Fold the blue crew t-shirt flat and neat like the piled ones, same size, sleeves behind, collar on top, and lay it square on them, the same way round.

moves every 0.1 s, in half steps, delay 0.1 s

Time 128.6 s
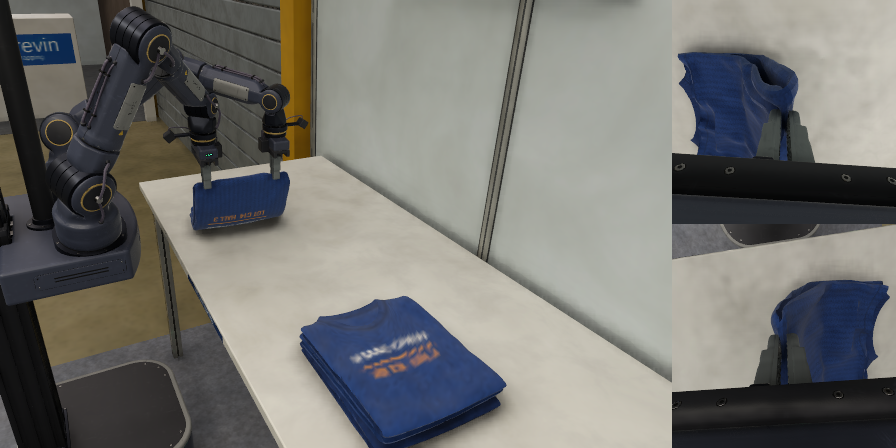C526 R412637581497600506457493590006e403531515 L457638602497600506544507410006e384563618

R498476498e507468510 L498474500e504472502
hold
hold
hold
hold
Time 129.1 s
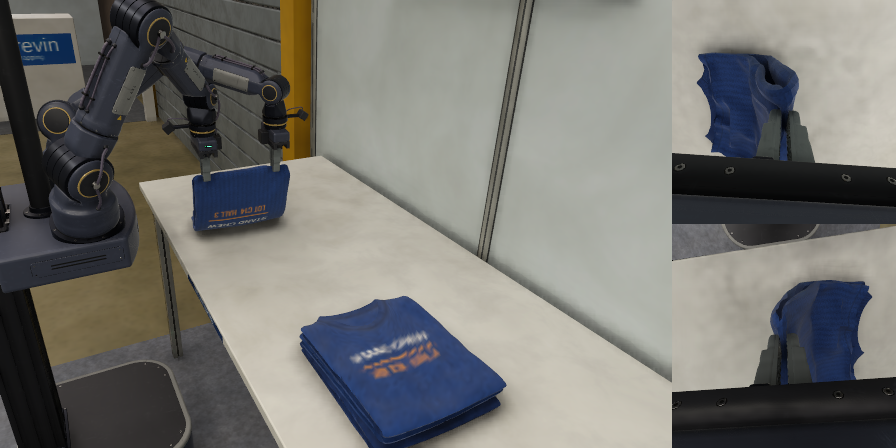C526 R412634581497600506457493590006e403526516 L457634602497600506544507410006e385559619

hold
hold
R496492502 L496492502
R494486504 L494486504
R492478506 L492478508
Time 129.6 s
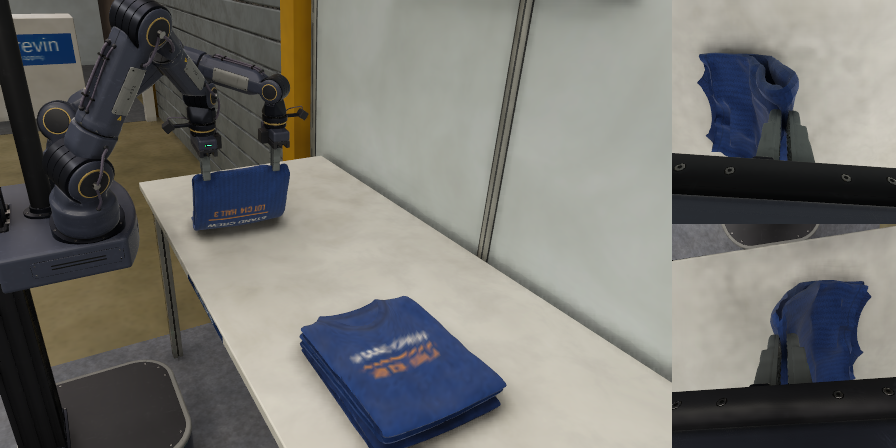C526 R412632581497600506456493590006e403526516 L457632603497600506544507410006e384558619

R492472508498498500500 L491470511
R491464511 L489462513498498500500
R489460513 L487460513
R489454511498500498500 L487454515498498498500
R487448511498498498500 L485448515
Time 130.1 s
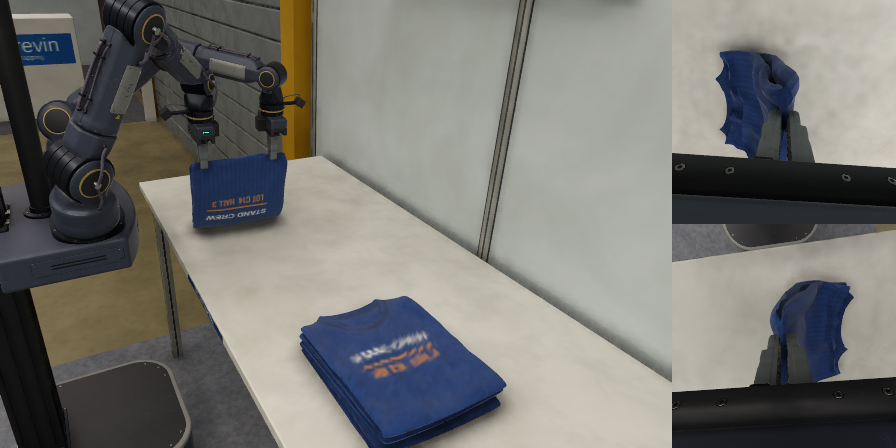C526 R410623584497600505456494589006e400525514 L455623606498600505545505411006e380554621

R485442511498498498500 L483442515
R485440511 L483438513498498500500
R484438507498498500500 L483438511
R482436507496498500500 L481434511498498498500
R480434505 L478434507
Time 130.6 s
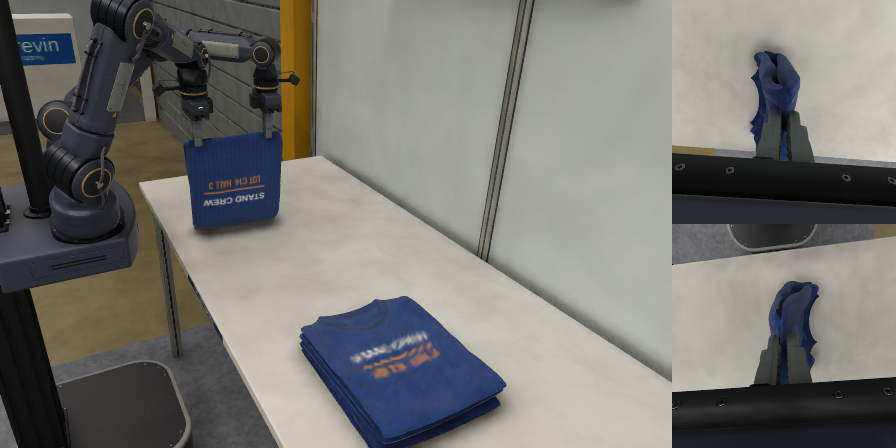C526 R407608586498600503454496589006e396522512 L451608609499600503546503411006e374547623

R480436505498498498500 L478434505498498498500
R480436503498498498500 L480436503
R480438501 L480438503498498500500
R482444499498500498500 L482444501498498500500
R484450497 L484448497
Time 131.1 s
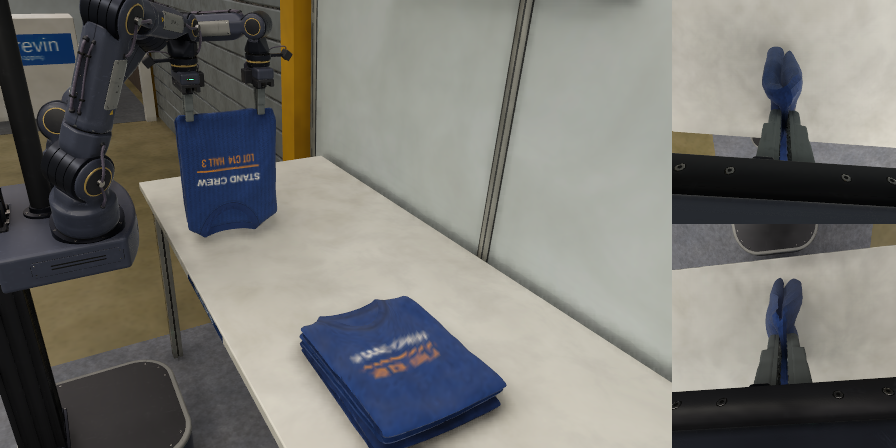C526 R402592587499600501453499588006e392521509 L446592611500600501547501412006e369542623

R486456497498498500500 L486456497498500500500
R488462497498498500500 L486462497
R490470499 L490470499
R490478499 L492478498500498498500
R494488498 L494488498
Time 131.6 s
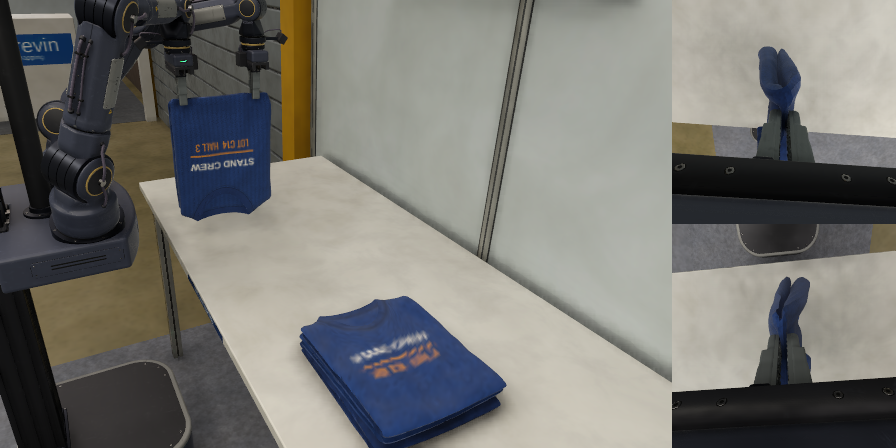C526 R399583587500600500452500588006e391520509 L443583610500600500548500412006e367539621

L496494498500500500500
hold
hold
hold
hold
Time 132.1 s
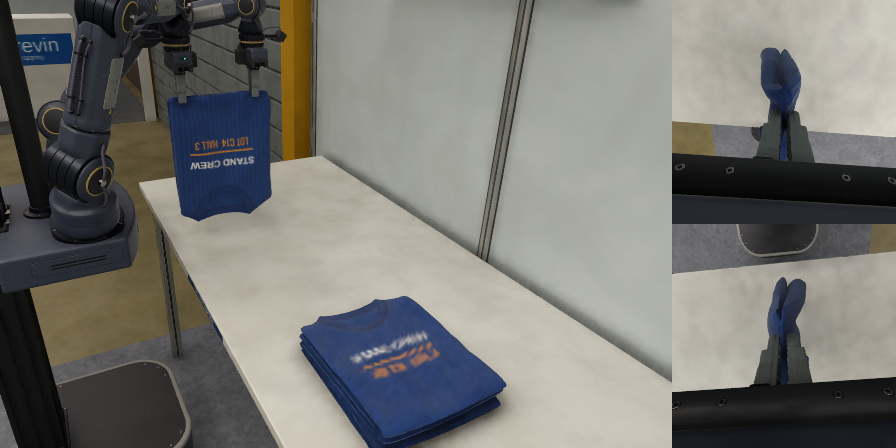C526 R399582587500600500452500588006e390520509 L443582610500600500548500412006e367539621

hold
hold
hold
hold
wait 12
R503498490498488498500 L490498509498488498500
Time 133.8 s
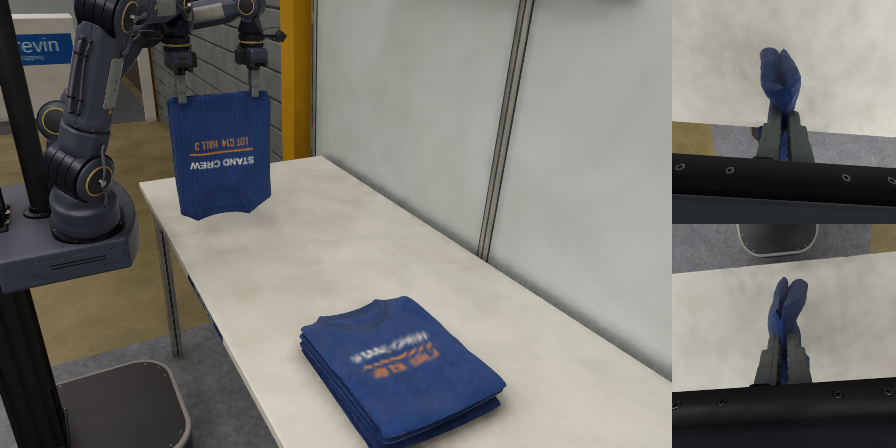C526 R399582587500600500452500588006e390520509 L443582610500600500548500412006e367539621

R509498481494474496500 L485498519494474496500
R511498479494468494500 L479498527494468494500
R513498481494468494500 L477498527494468494500
R513498483494468494500 L475498525494468494500
R515498485494466494500 L475498525494466494500
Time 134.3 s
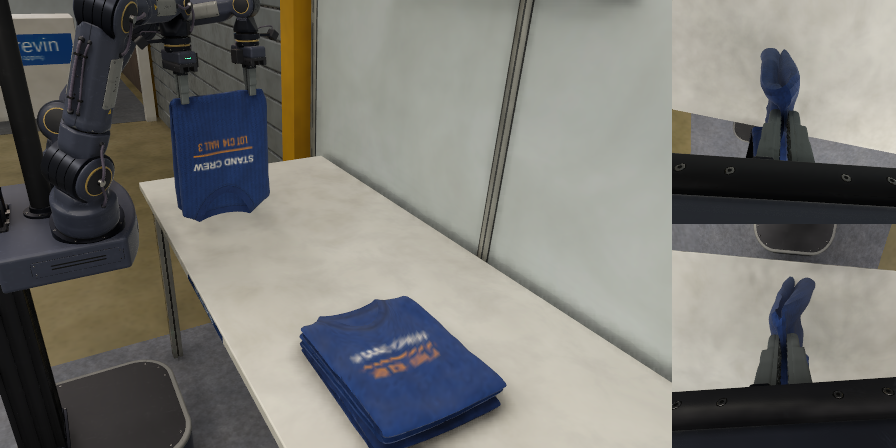C526 R402582583504600496433505574006e391520507 L439582616504600496566494425006e359536627

R515498487494466492500 L473498525494466494500
R517498489494466492500 L471498526496466492500
R518500491496466492500 L467498526496464492500
R518500493496466492500 L465498526496464492500
R520498495496464492500 L465498524496464492500
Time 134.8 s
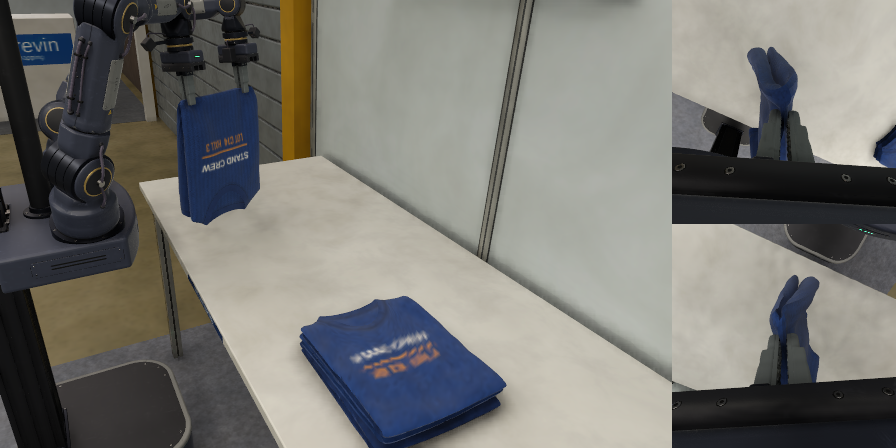C526 R407583580511599493415513550006e391521506 L432582623512599493586486450006e345530631

R520498497495464490500 L465496522496466492500
R520498501497464490500 L463496522496464492500
R520498503497464490500 L461498522498464492500
R522498507497462490500 L457498520499462490500
R523498509499462490500 L457498518499462490500
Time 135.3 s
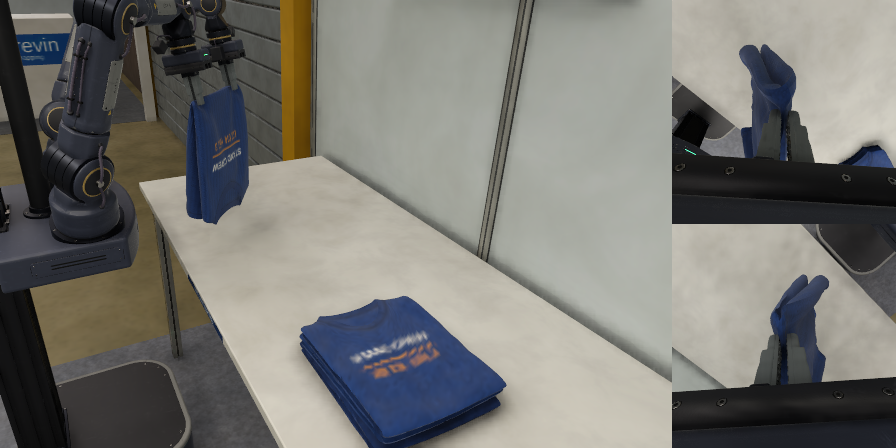C526 R413582580521598495404522519006e392521505 L423582629521598496596478480006e330525630

R523500511499462490500 L457498516499462490500
R523498513499462490500 L457498516500462492500
R523500517499462490500 L457498514499462490500
R521498521501462490500 L455498512501462490500
R519498525503462490500 L454498510504462492500
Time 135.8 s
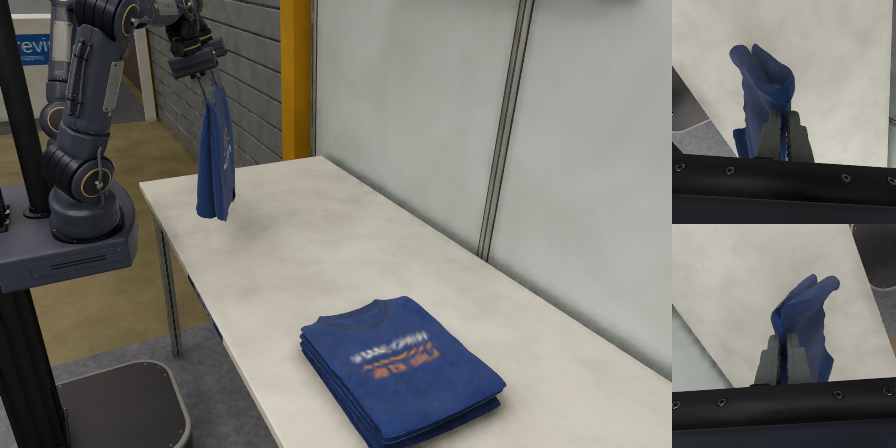C526 R419583584530595504406530486006e393521504 L412582634530595504594469514006e315522625

R519498527504460492500 L456496508504460492500
R520498529504460492500 L456498506503460490500
R520498533505460490500 L456498506504460492490
R516498535505462490500 L456498504504462492500
R516498537506462492500 L458498502506462492500
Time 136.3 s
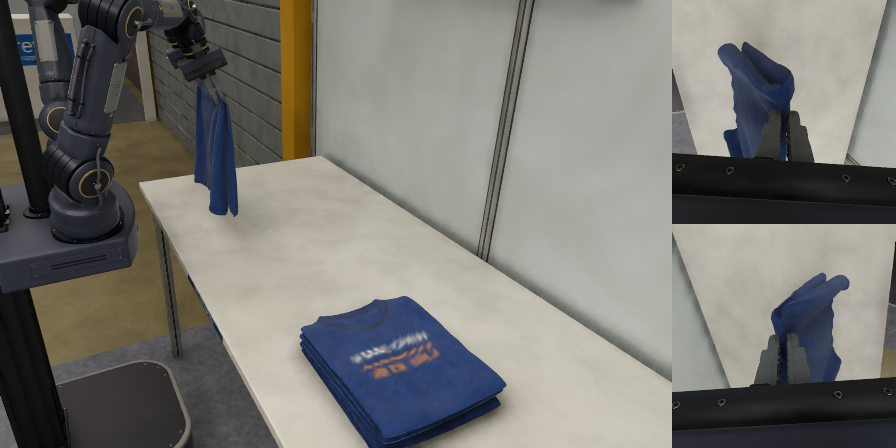C526 R425582593534592518419538456006e395522505 L401582636534592519581461545006e302521620

R514498539506460492500 L460498500506462492500
R512500541508460492500 L462498498506460494500
R508498546508460494500 L462498498506460494500
R507498548508462494500 L462498498508460494500
R507498550508462494500 L464498498508460494500
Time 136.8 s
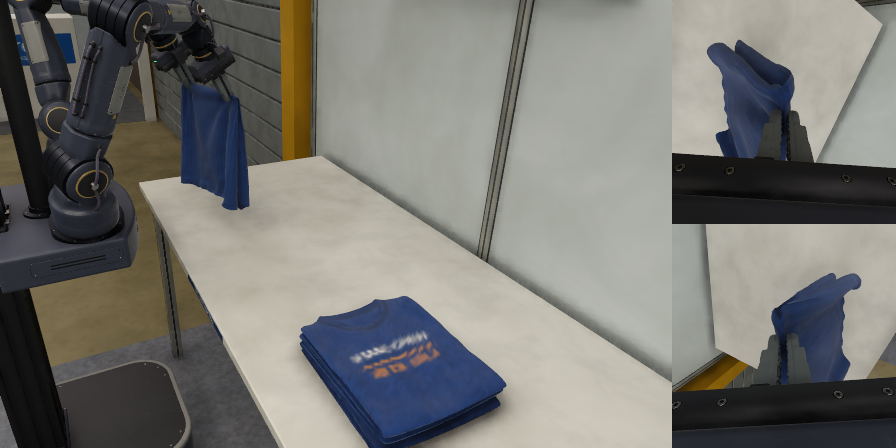C526 R428582604530589534442546433006e400524507 L391582636531589535558454567005e295522617

R505498550510462493500 L466500496508460496500
R503498552510462495500 L468498494508462496500
R499498552510462495500 L470498494510462495500
R497498552510462495500e541526520 L474498493510462495500
R495498554510462495500 L476500493508462498500
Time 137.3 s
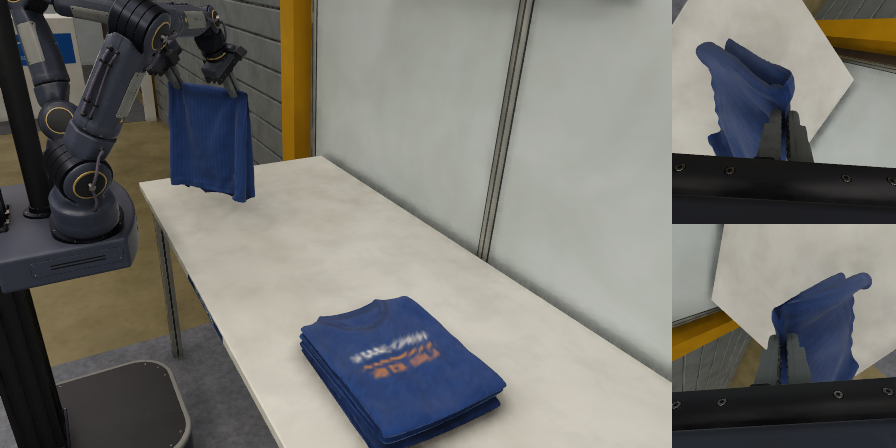C526 R429583618520585550469553421006e408529512 L383582636520584550531446578005e295522618

R493498554510464497490 L478500493508462498500
R489498555510464499500 L478498495510462497500
R487498555510464499500 L480498493510464499500
R487498553510464499500 L482498495508464500500
R485498555510464499500 L484500495508464500500
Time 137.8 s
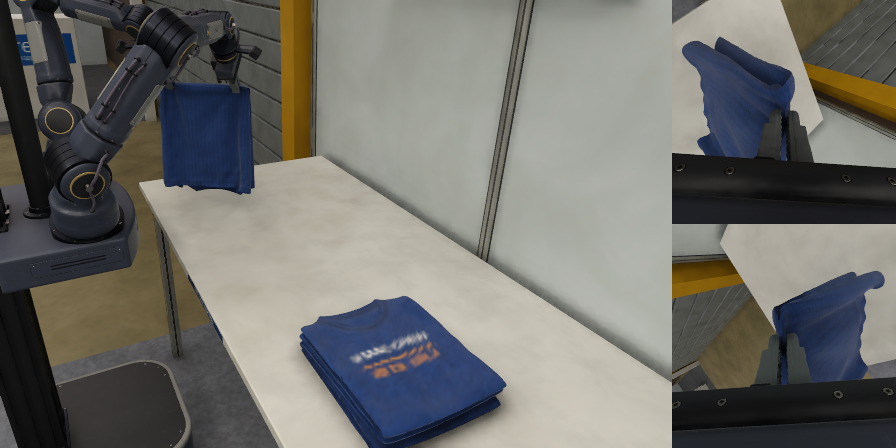C526 R427582633502580560496560420005e418537521 L378582634503579561503439579005e303521621

R483498555510466499500 L486500495508466502500
R479498553510466499500 L488498495508466502500
R477498551510466501500 L490498495508466502500
R477498551508466502500 L492498496508466502500
R477498551508468502500 L492498498508468504500
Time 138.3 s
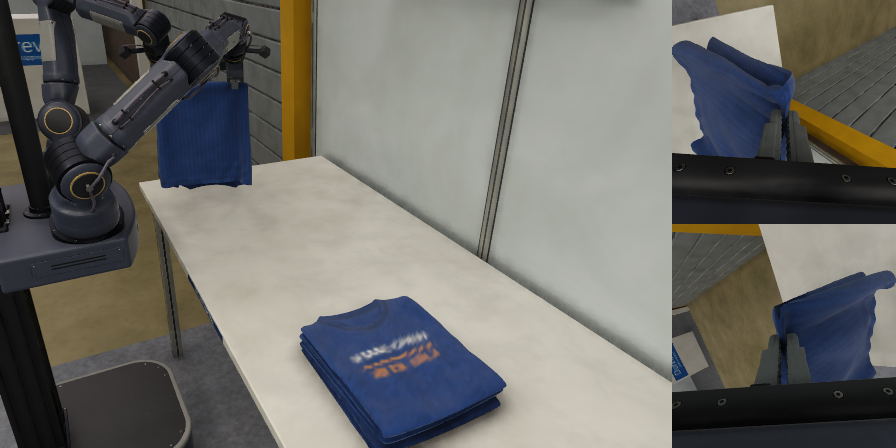C526 R423583647482575564520566428005e425549534 L375582634483575564480434572005e315521623

R473498552508468504500 L494498498508468504500
R474498545508470504500 L494500498508470504500
R483498527506482502500 L496500498506480502500
hold
R498496498
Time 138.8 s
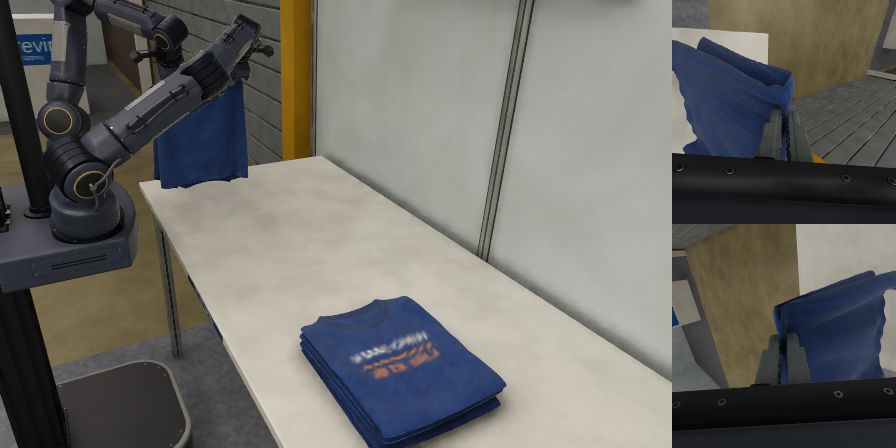C526 R418583658466571562534571438005e424557546 L374583634466570562467429562005e323522624

hold
hold
R498500498500498500500
L500498498
hold
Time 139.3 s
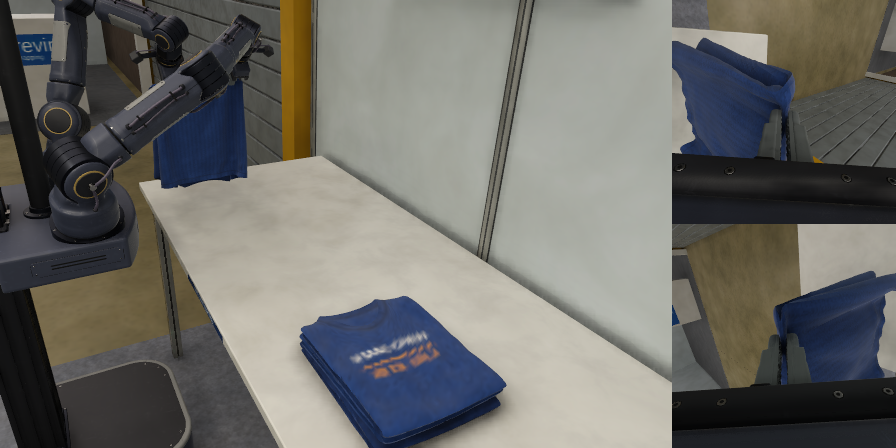C526 R418583658466571562534571438005e424557546 L374582634466570562466429562005e323522624

hold
hold
hold
hold
hold
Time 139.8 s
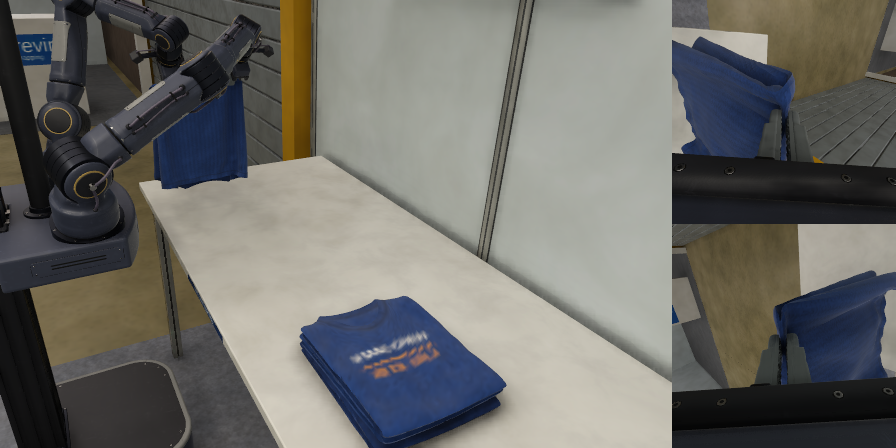C526 R418583658466571562534571438005e424557546 L374582634466570562466429562005e323522624

hold
hold
hold
hold
hold
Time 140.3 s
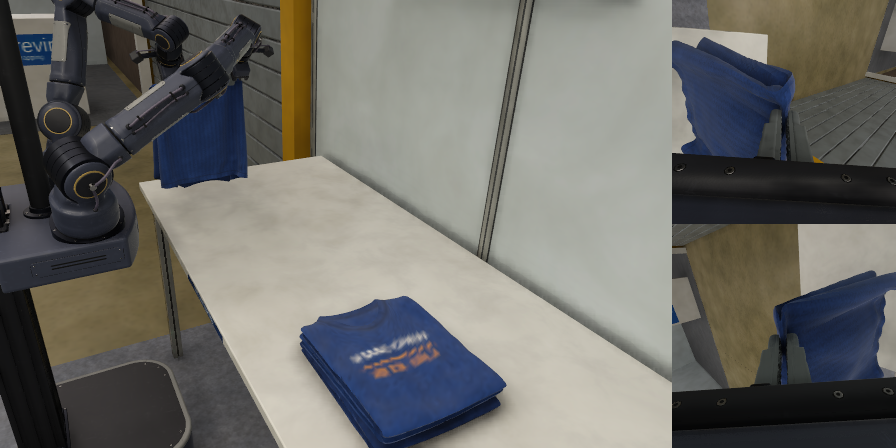C526 R418583658466571562534571438005e424557546 L374582634466570562467429562005e323522624

hold
hold
hold
hold
hold
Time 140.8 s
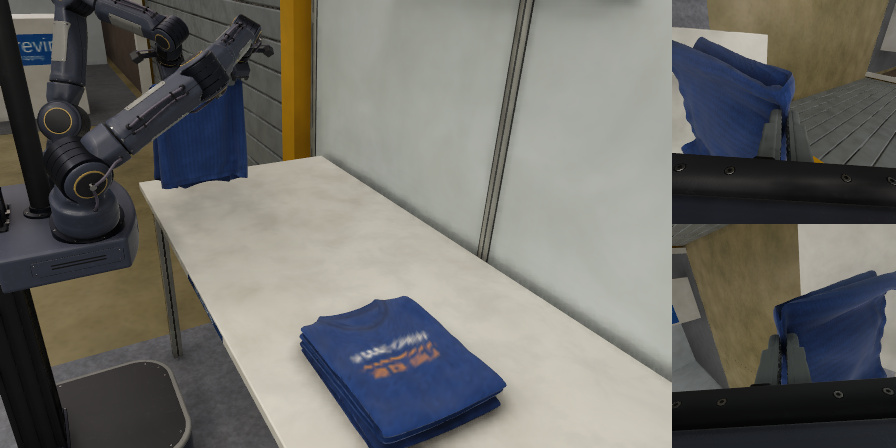C526 R418583658466571562534571438005e424557546 L374582634466570562466429562005e323522624

hold
hold
hold
B500499500
B500496500
B501490500
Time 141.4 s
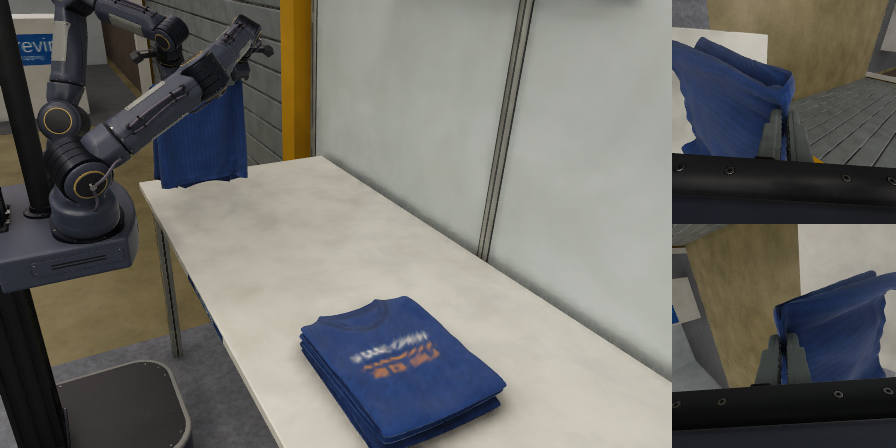C526 R418583658466571562534571438005e425557545 L374582634466570562466429562005e323522624

B501483500
B502476500
B502470500
B502464500
R500498496 B503458500
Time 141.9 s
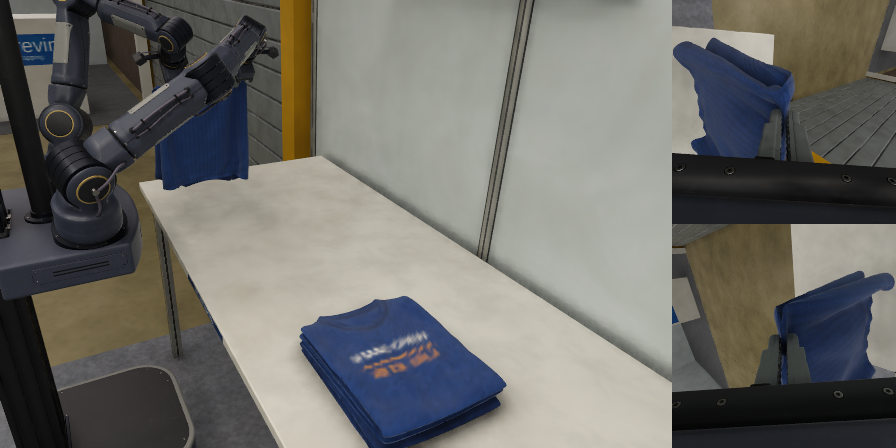C526 R424583648466571562534571438005e432557534 L380582624466570562467429562005e330522612

B503452500
B504448500
B504444500
B504438500
B504434500
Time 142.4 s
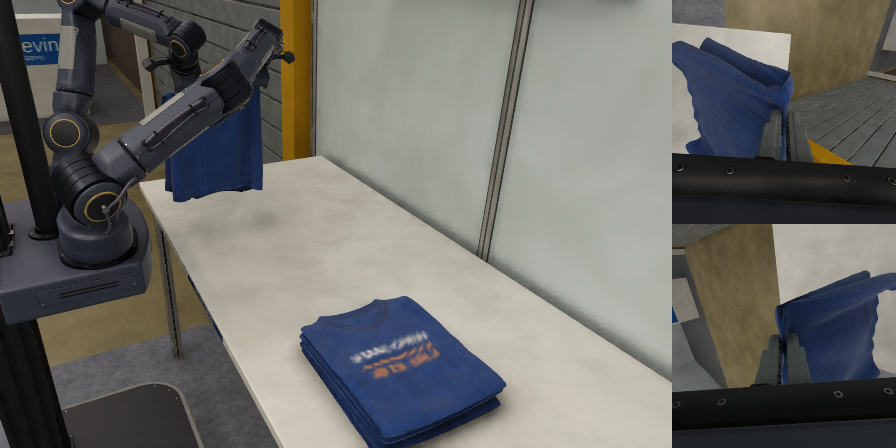C526 R438583626466571562534570438005e447557511 L395583602466571562466429562005e345522589

B504431500
B505429500
B505426500
B505426500
B505425501
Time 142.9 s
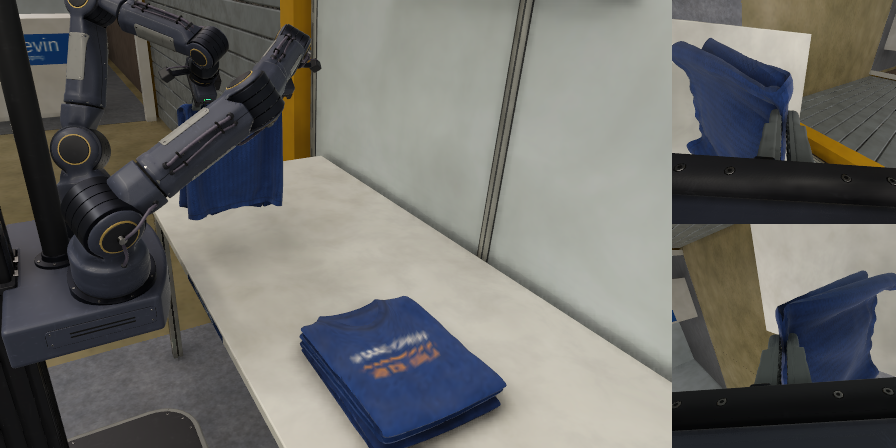C526 R458583594466571562534571438005e467557479 L415582570466570562467429562005e365522557

B505423501
B505424500
B505423500
B505425500
B505428500
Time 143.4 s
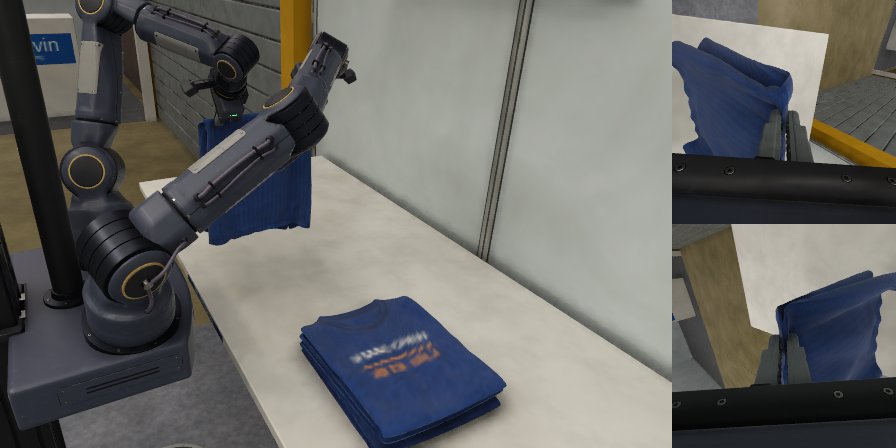C526 R479582561466571562534571438005e488557446 L436582537466570562466429562005e387522524

B505429500
B505433500
B504436500
B504439500
B503444500
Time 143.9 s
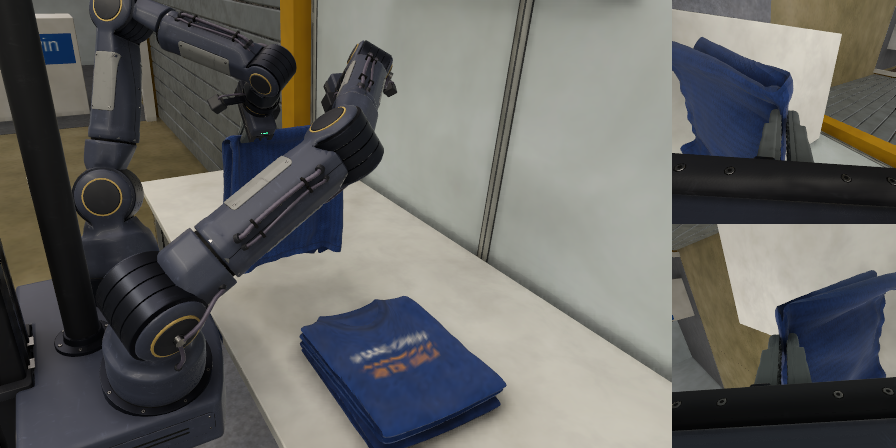C526 R499583531466571562534571438005e507557417 L455582507466570562466429562005e405522495

B503448500
B503453500
B503459500
B503466500
B502471500
